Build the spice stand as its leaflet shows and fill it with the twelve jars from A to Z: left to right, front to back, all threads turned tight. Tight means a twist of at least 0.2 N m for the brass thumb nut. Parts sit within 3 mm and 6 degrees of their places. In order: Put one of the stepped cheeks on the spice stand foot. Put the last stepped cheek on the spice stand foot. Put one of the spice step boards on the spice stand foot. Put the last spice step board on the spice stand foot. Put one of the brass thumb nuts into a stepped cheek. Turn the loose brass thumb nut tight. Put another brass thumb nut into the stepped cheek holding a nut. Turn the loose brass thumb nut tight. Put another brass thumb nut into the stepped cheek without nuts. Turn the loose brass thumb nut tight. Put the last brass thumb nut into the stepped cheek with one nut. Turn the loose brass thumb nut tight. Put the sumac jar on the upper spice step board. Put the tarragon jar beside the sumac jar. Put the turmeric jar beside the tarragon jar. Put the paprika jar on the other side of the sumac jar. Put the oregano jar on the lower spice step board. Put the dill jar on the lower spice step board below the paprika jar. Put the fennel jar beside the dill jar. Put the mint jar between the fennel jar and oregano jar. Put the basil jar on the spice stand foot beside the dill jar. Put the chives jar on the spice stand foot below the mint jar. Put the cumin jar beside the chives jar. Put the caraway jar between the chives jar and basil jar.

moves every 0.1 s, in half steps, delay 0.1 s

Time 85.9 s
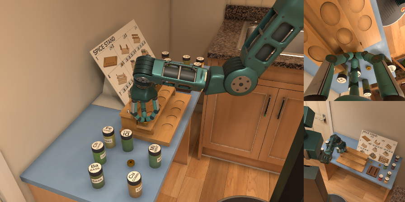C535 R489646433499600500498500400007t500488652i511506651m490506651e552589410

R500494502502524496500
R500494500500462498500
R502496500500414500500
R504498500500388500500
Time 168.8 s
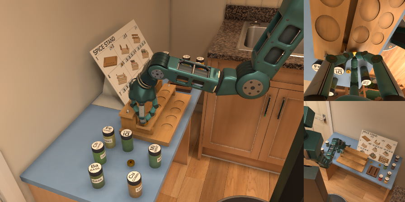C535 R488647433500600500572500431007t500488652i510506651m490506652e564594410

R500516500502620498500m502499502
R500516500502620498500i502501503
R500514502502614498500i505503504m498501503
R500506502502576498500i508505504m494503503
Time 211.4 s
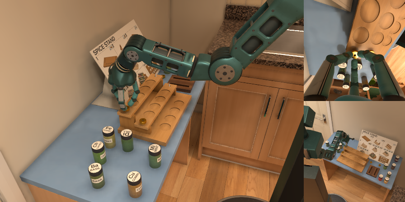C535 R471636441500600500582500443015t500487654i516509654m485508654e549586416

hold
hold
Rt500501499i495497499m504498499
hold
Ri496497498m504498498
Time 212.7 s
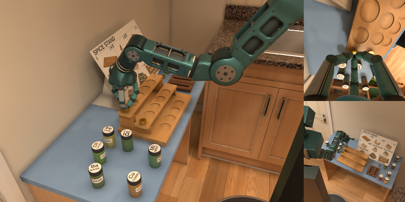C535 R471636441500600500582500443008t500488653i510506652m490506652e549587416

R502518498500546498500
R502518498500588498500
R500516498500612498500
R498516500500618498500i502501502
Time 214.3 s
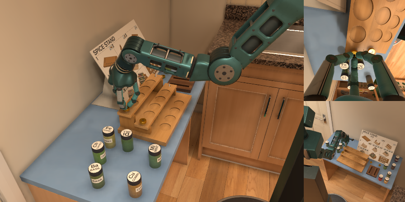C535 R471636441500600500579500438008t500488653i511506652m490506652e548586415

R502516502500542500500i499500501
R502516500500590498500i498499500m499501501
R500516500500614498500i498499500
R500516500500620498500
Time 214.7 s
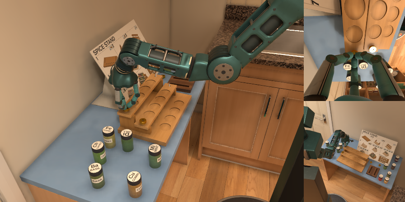C535 R471637441500600500554500416006t500488653i509505651m490506652e546585415

R500516500500622498500i500500501
R500514500502614498500
R500506502502574498500
R500498500502524498500
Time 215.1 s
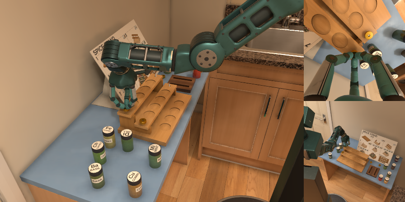C535 R471637441499600500478500402005t500488653i509505651m491505652e534574414

R500496500500462498500i504502502
R502498500500414498500i505503502m498501502
R504498502500388500500i503502501m499501501
R504498502500382500500
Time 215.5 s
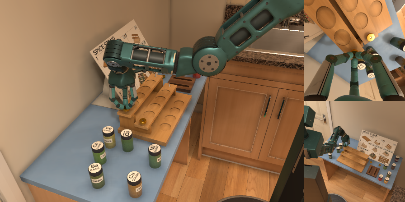C535 R471636441501600499523499403009t500488653i512507653m488507654e540580414

R502500502500382502500i501500500m501499499
R500502502502390502500i499499499
R500510502502428502500
R500518502500478502500
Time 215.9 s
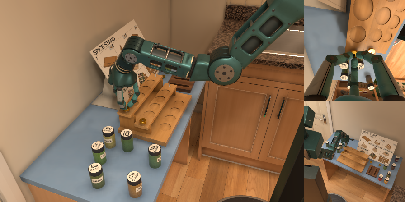C535 R471636441500600501581500441008t500488653i511507652m490506652e549586416

R502518502498542500500i499499500
R502518500498590498500
R500516500500616496500i501501501
R498516500502620498500
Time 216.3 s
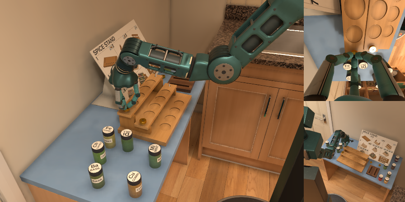C535 R471637441499600499554500416006t500487653i509505651m490506652e546585415

R498516500502622498500i503502502m498500501
R500514502502614498500t500501499
R500506502502574498500
R500498502502524498500
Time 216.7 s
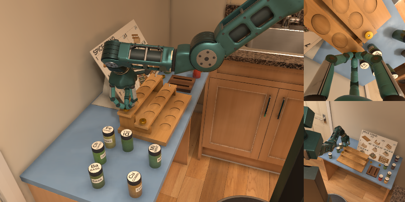C535 R471637441499600500478499402006t500488652i510506651m490506651e533574414

R500496500500462498500t500501500
R502498500500414498500
R506498499502388500500
R506498501502384500500
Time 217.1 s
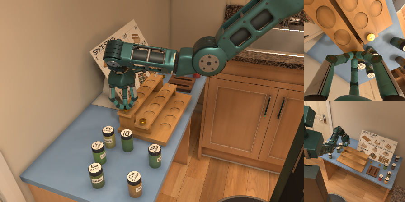C535 R471636440501600499523499403008t500488652i512507653m489506652e540580414

R502500502500382500500t500499500
R498502504500390500500
R498510504500428502500
R500518502500478502500
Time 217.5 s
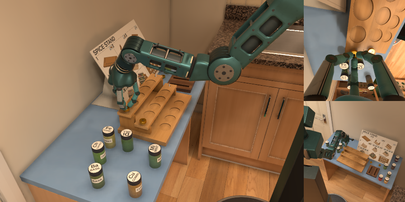C535 R471636441501600500581500441010t500488652i513507653m489506652e549586416

R502516500500542500500
R502516500500590498500
R500516500500614498500i501501501
R500516500500620498500i502501501
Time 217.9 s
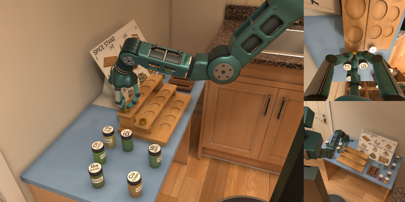C535 R471637441500600499545500411009t500488652i512507653m490506651e544583414

R500516500502622498500m498501501
R500514500502614498500i501500501
R502504500502574498500i501500501
R502496500502524498500
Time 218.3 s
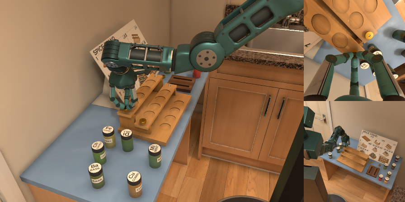C535 R471637441499600499475499403009t500488652i512507653m490506651e532573415

R500496500502462498500
R500496500502414498500
R504498500500388500500
R504498502500382500500
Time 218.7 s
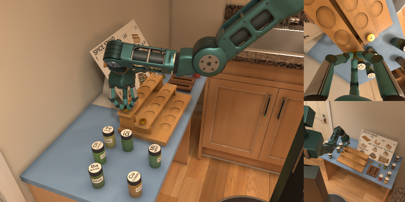C535 R471636440501600499523499403011t500488652i514508654m488507652e540580414

R504500502500382500500
R500502502500390502500
R498510504500430502500
R500518502500480502500
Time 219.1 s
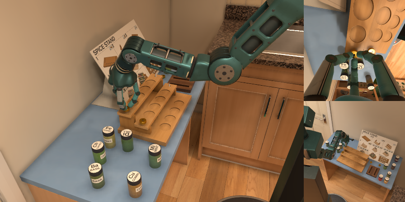C535 R471636441500600500581500441011t500488652i514508654m488507652e549586416

R502516500500542500500
R502516500500588498500
R500516500500614496500
R498516500500620498500t500501500m498501501
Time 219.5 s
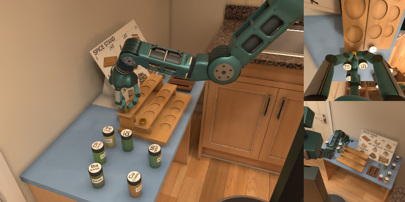C535 R471637441500600499545499411010t500488652i513508653m489506651e544583414

R500514502502622498500t500501501i501500501
R500512502502614498500m497501502
R500504502502574496500
R502496500502524496500
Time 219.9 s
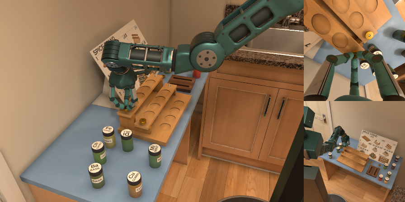C535 R471637441499600500475499403010t500489653i514508654m489506651e532573415

R502496500502462498500
R502498500500414500500
R504498500500388500500
R504498502500384500500
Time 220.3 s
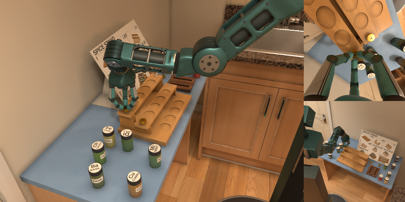C535 R471636441500600499513499401012t500488654i514508654m487507653e537578414

R502500502500384500500
R500500502500390502500
R498500502502428502500
hold
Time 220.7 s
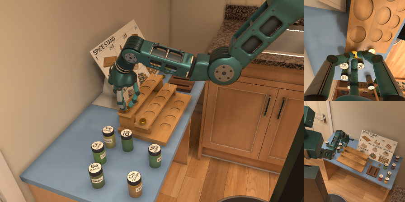C535 R471636441500600500581500441012t500488653i514508654m487507653e549586416

R500500500500496500500
hold
Rt500500499i497498498m502499500
hold
Rm502499500
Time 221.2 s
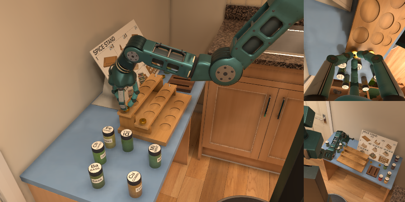C535 R471636441500600500582500443010t500488653i513507653m488507653e549587416

hold
hold
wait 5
R500510500
R500518500500508500500
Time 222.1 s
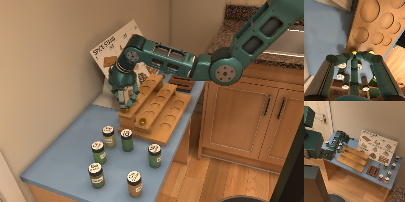C535 R471636441500600500582500443008t500488652i511506652m489506653e549586416

R502518500500546500500
R502518500500588498500
R500518500500612498500
R500516500500618498500i501501501
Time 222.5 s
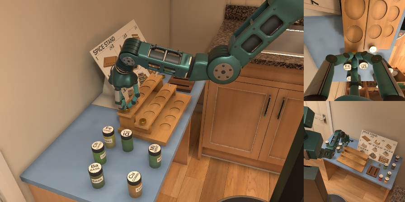C535 R471637441500600500544500410007t500488652i510506651m490506652e543583414

R500516500500620498500
R500514500502612498500m498501501
R502506502502574498500i502501501
R502498500502524498500
